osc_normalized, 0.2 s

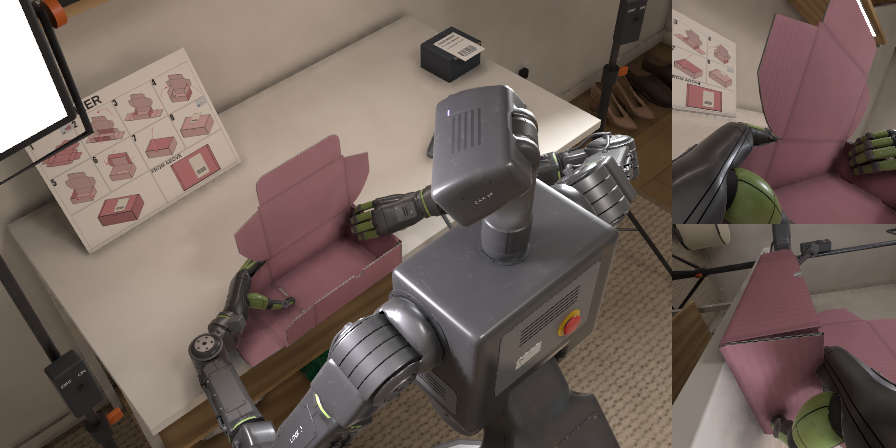R 473 -107 830, 71 23 -66, -2 95 32, 17, tips 12 35 123, 20 66 125, 4 67 125, -12 68 122, -28 68 109. L 486 112 832, -8 -93 -36, -87 25 -43, 79, tips 17 0 123, 22 -93 126, 4 -94 126, -12 -95 122, -27 -95 107. Base. Camera -430 566 2017, 58 -38 -72, -62 -78 -9

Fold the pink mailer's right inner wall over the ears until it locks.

[0.000, 0.001, 0.008, -0.174, 0.001, -0.002, 0.65, -0.035, -0.149, 0.058, 0.002, 0.098, 0.031, -0.007, 0.056, 0.019, -0.001, 0.033, 0.006, -0.001, 0.020, 0.004, 0.000, 0.000, 0.000, 0.000, 0.000, 0.000, -0.69, 0.009, 0.002, -0.002, 0.000, 0.000, 0.000, 0.000, 0.000, 0.000, 0.000, 0.000, 0.000, 0.000, 0.000, 0.000, 0.000, 0.000, 0.000]
